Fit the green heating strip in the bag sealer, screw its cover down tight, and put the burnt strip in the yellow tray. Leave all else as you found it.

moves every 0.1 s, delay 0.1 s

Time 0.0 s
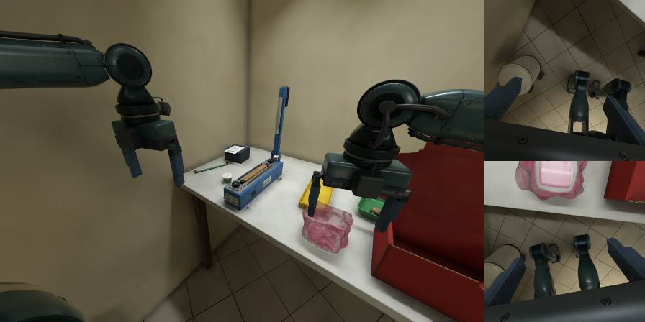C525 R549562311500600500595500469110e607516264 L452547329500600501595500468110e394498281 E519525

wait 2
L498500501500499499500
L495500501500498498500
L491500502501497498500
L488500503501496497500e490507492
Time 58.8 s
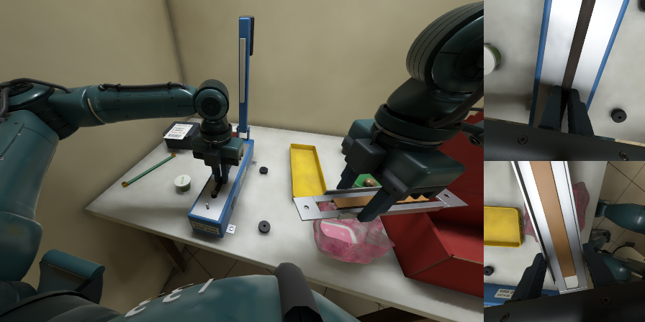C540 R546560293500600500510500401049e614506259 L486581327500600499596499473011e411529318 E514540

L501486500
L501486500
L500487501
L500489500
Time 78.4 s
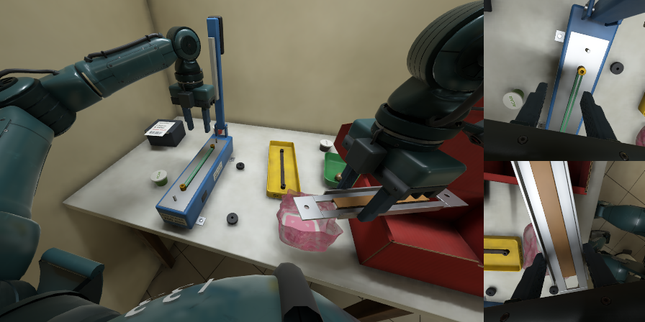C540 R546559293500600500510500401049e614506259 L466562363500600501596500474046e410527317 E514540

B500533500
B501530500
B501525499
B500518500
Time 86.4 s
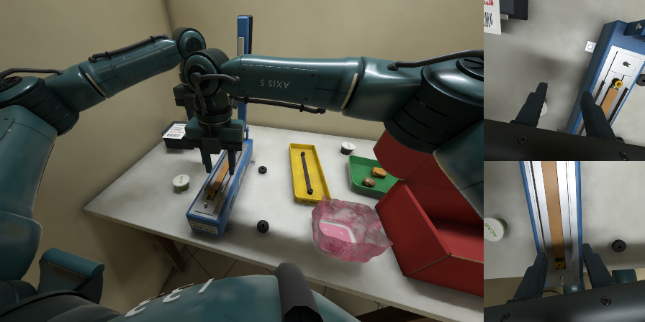C540 R486569322500600500600500491046e557517294 L471562362499600504598501481046e412527318 E514540

R532513475499482500500 L536506492508483502500
R532514475499482500500 L535506492508483502500
R532514475500482500500 L535506492508483503500e527493507
R531516475500482499500 L535507492508483502500
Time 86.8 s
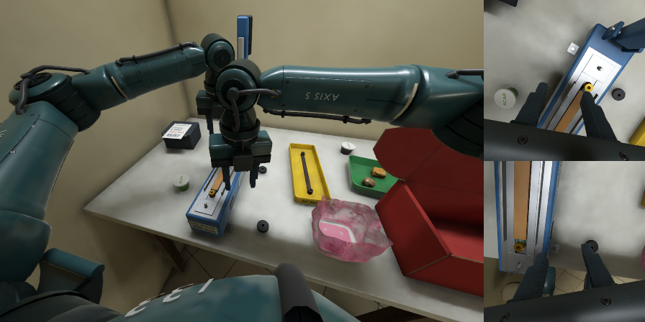C540 R499573312500600500598500518046e573519293 L485565359494599514600505505046e421526322 E514540

R529518477499482499500 L535506491508483502500
R523524482499483500500 L534507492508483502500
R514534490499485500500e514516498 L534507492508482502500
R507538495500488499500 L532510493508482502500
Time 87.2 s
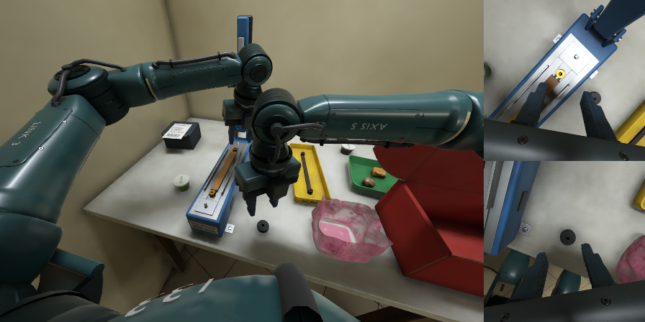C540 R510580303500600500592500540046e586524290 L498567356487597522596507527046e436524324 E514540

R502530498500492499500 L527515496508483502500
R501519499500496500500 L523521499508483502500
R500508500 L517526502508483502500
L513530504508484502500e528512499
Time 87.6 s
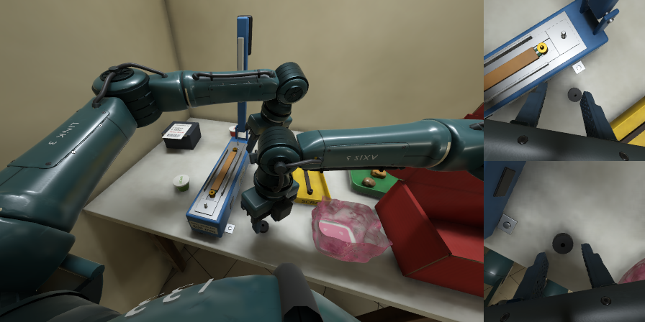C540 R513593301500600499584500554046e587530291 L511573354477593528586505551046e451526325 E514540

L510531506508484502500e525513498
L508530505506487502500e522515498
L505525503504493501500e513514499
L501518501e503509500
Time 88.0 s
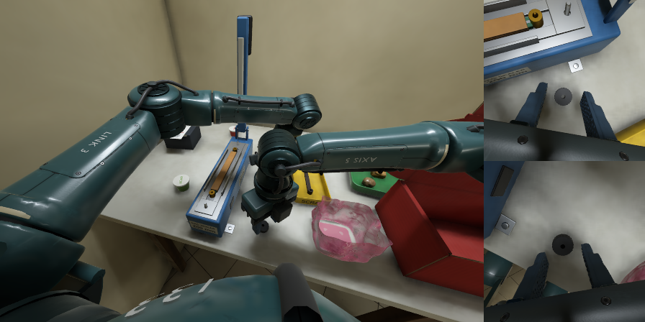C540 R513594301500600500584500554046e587530291 L516585355467589531571501571046e462532324 E514540

L500509500
L500502500
hold
hold
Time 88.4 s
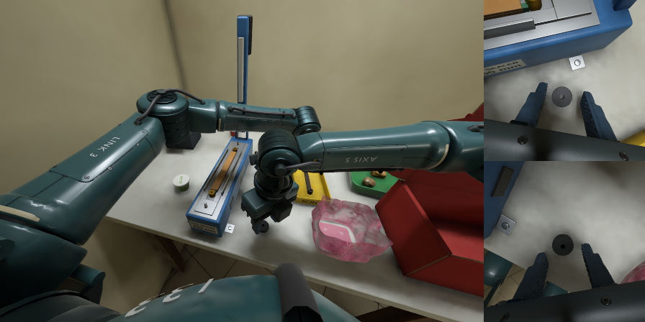C540 R513594301500600500584500554046e587530291 L517591356465588532568500573046e463534324 E514540

R500507500500500500497 L500506500500500500497
R499513500500500500494 L500512499500500500494
R499515500 L500515499
R500512500 L500513499
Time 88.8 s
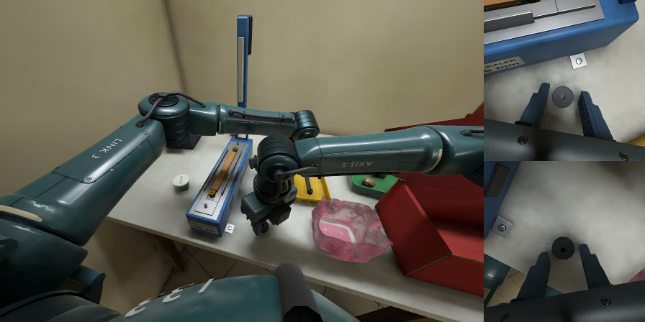C540 R513597301500600500584500554040e587531291 L517594356465588532568500573040e463535324 E514540

R500507500 L500508500
R500503500
hold
R500500500500500500479 L500500500500500500479
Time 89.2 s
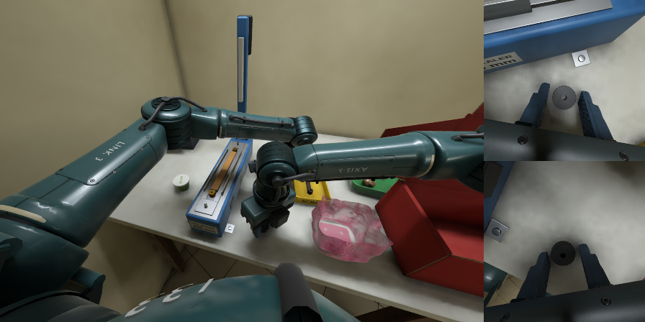C540 R513600301500600500584500554040e587533291 L517597356465588532568500573040e463537325 E514540

hold
hold
hold
R500498500500499500500 L500498500
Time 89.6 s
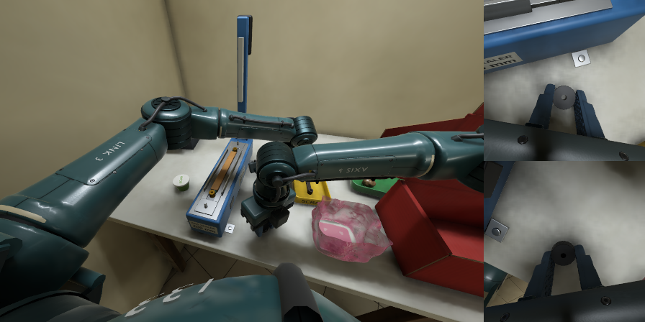C540 R513600301500600500584500554028e587533291 L517597356465588532568500573027e463537325 E514540

R500487500500498500500 L500487500500499500500
R500474500500496500500 L500474500500498500490
R498460500500493500500 L500460500500497500500e500478498
R493454500500491500500 L498453499500497500500e499467496
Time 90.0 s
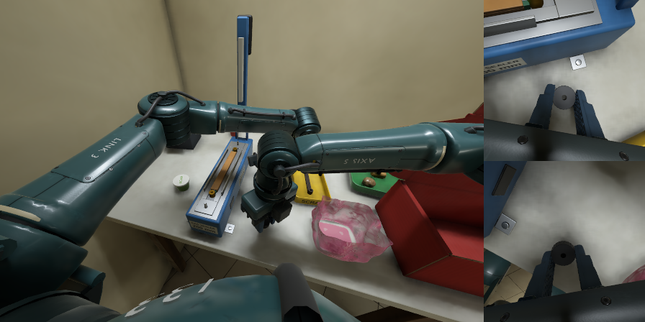C540 R512593301500600500582500558028e587530291 L517590356465588532567500575026e463535324 E514540

R479457501500489500500 L490451496500496500500e493457494
R465467503499487500500 L480457496500495500500e485454492
R454479504499487499500 L469472508499495500500e478467495
R450488505500487500500 L464488523499495500500e476484499
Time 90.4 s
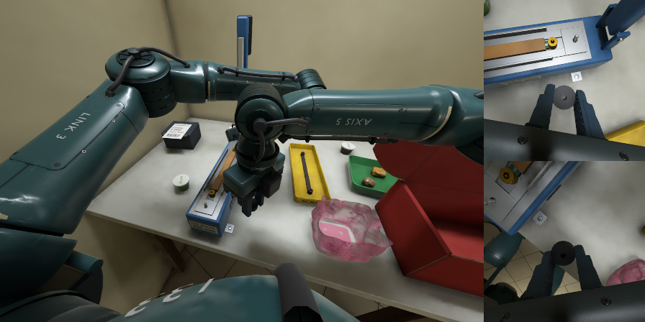C540 R504578302500600499573501569028e580522292 L513573354463588530563500578026e460519322 E514540

R449493505501488501500 L463498533500495500500
R453495505500489501500 L468500534500495500500
R467501504500493500500 L478505525
R481506502501496500500 L487509514500499501500
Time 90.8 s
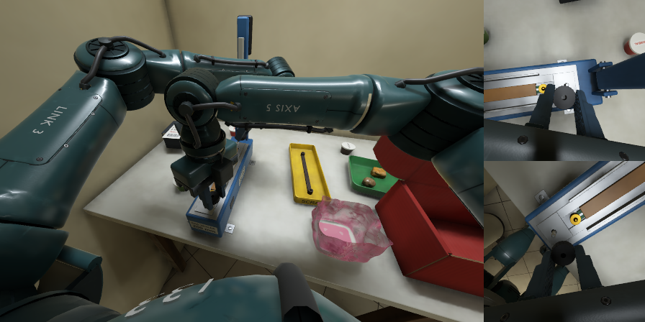C540 R482574304501600499558501581028e559521296 L498570367462589526556500583026e451516322 E514540

R493506501 L495507505
hold
hold
hold
hold
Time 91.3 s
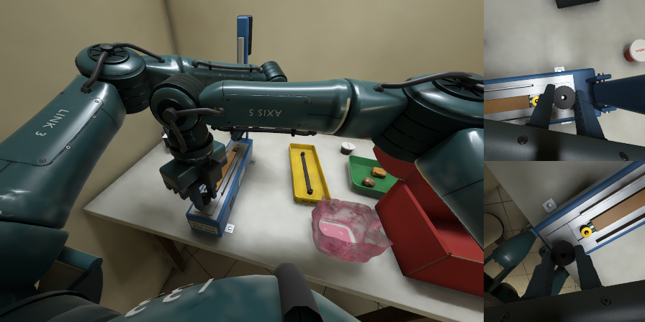C540 R479576304501600500556500583028e554522296 L495572370461588526556501583026e449517323 E514540

R500501500 L501501500
R500502500 L501503500
R500503500 L501504500
R500503500 L500504499
R500503500 L500504499
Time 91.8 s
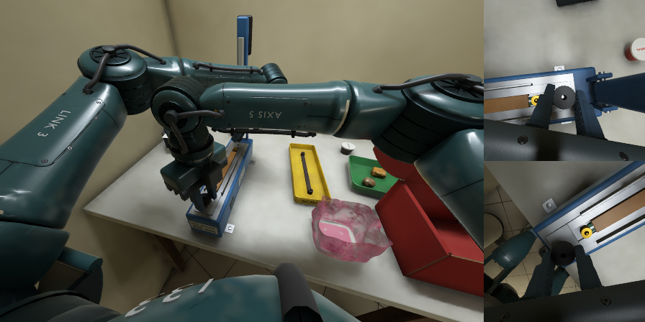C540 R479576304501600500556500583028e554522296 L496573370461588526556501583026e450518323 E514540

R500503500500501500500 L500504500500501500500
R500503500500507500500 L500503501500507500500
R499502500500515500500 L500503501500515500500
R499502499500519500500 L500503501500519499500
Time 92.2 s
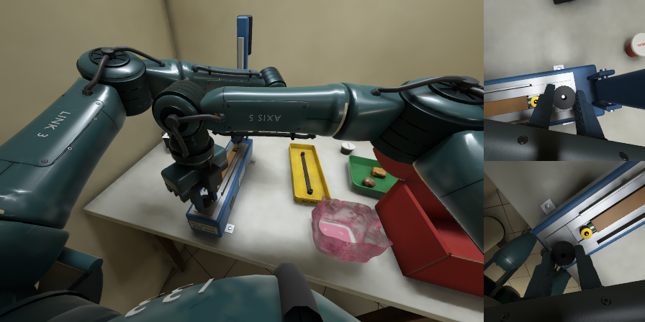C540 R479578304500600500562500578028e554522296 L496575370462588529562501579026e449519323 E514540

R500502499500518500500 L501503500500518499500
R500501500500511500500 L501503500500511500500
R500501500 L501503500
R500502500 L500504500
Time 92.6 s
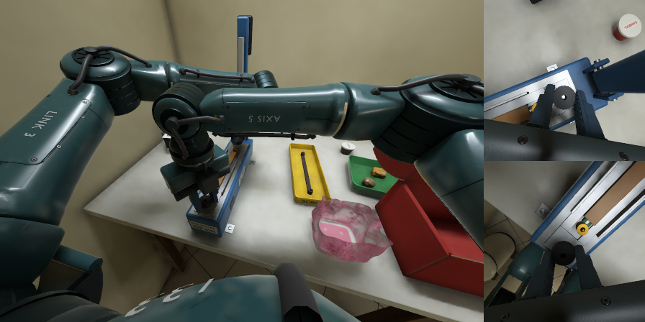C540 R479578304500600500577500564028e554522296 L496576370470588536577500564026e443518324 E514540

L501504500
R500502500 L500504500
hold
R500502501
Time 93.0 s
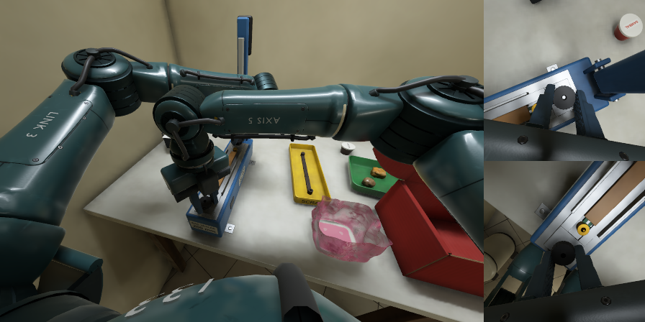C540 R479579304500600500577500564028e554522296 L496577370469588536577500564026e443519324 E514540

hold
hold
hold
R500500500500511500504 L501503500500511500506
R500501499500524500500 L501502500499524500500
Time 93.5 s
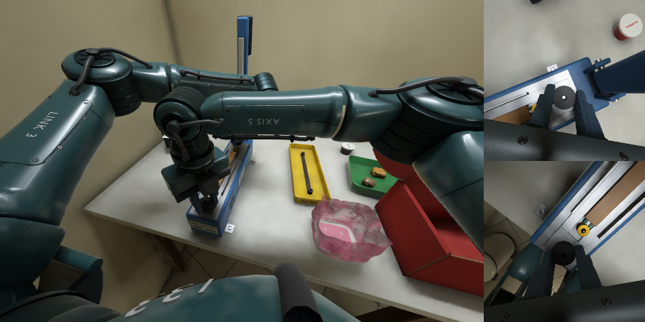C540 R479579304500600500577500564028e554523296 L496577370469588536577500564026e443519324 E514540

R499501499500537500500 L501502501499537499500
R499500499500545500500 L502502500499545499500e460501494
R499500500500549500500 L502503500499549500500
R499500500500550500500 L502503499499550500500
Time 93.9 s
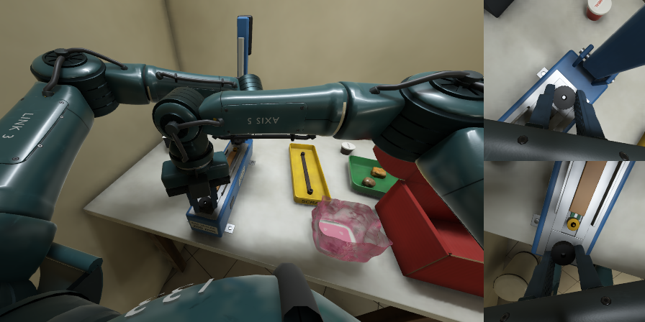C540 R478580303500600499598500521028e554521296 L496576370490588547598500522027e431519322 E514540

R499500501500551500500 L502503499499551500500e462512491
R499500501500550500500 L502503498499550500500
R499500501500549500500 L502503498499549501500
R499500502500549500500 L502503498499549501500
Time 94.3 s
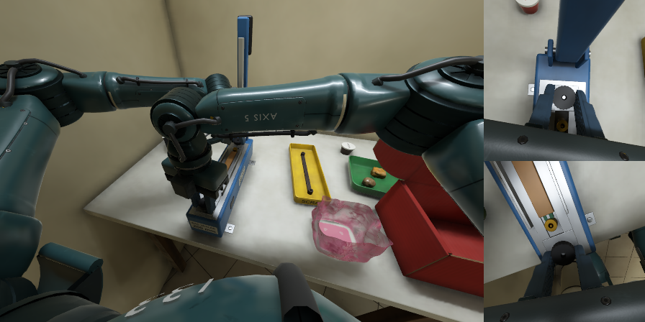C540 R477580304500600499587500451028e552517295 L497576370523588542587500452027e415523319 E514540

R500500502501549500500e497487495 L501503498499548500500
R500500502501548500500 L501503498499547500500
R500500501500541500500 L501503498500541500500e507510505
R501500501500532500510 L501503498500532500510
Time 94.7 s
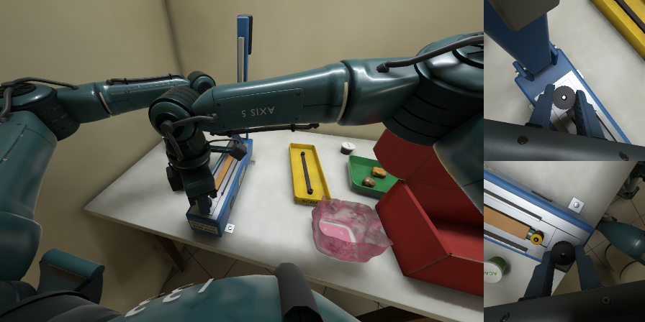C540 R477580304499600500543500410028e551513293 L498576370543588521544500410027e411530318 E514540

R501500500500510500507 L501503499500510501508
R502500499500485500511 L501503500500486501514
R502500499500467500500 L500499502500467500500
R501500498500458500500 L499499502500458500500
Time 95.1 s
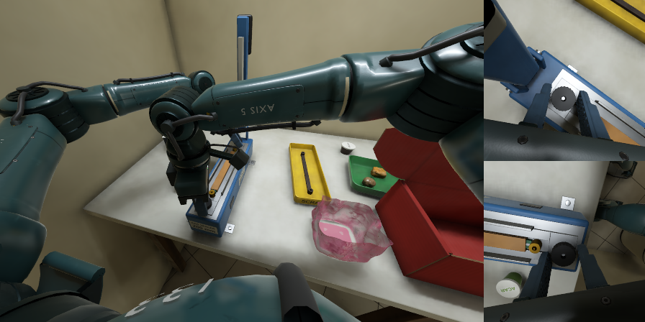C540 R477580304499600500519500402041e551512292 L498577369546588510520500402038e412531319 E514540

R500500499500454500500 L499500502500454500500
R501500499500453500500 L499500501500453500500e510480501
R502500499500452500500 L498500501500452500500
R502500499500449500500 L498500502500449500500
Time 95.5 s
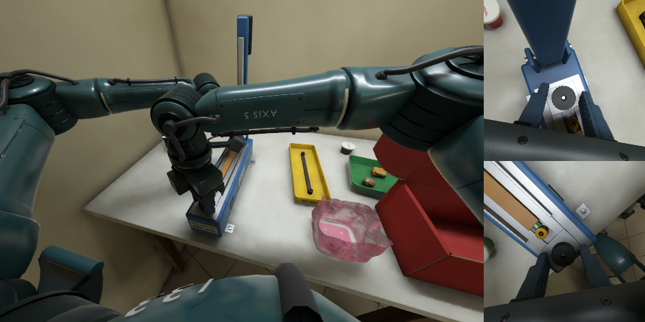C540 R477580304499600500568500427041e552516294 L497577370534588532568500427041e413525318 E514540

R502501499500446500500 L497500501500445500500e536485509
R502501500500444500500 L497499501501443500500
R502500500500443500494e500507502 L497499500501443500494
R502500501500443500500 L497500500500443500500
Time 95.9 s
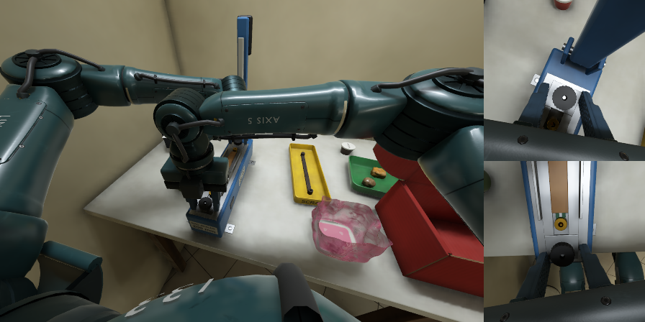C540 R478580304499600499600501493041e554521296 L497577370503588547600500493041e427519321 E514540

R502500501500445500500 L498500499500445500500e548500505
R502500501500454500500 L499500498501454500500
R501500501500467499488 L499500498501467500488
R500500500500493499500 L499500500500493500500
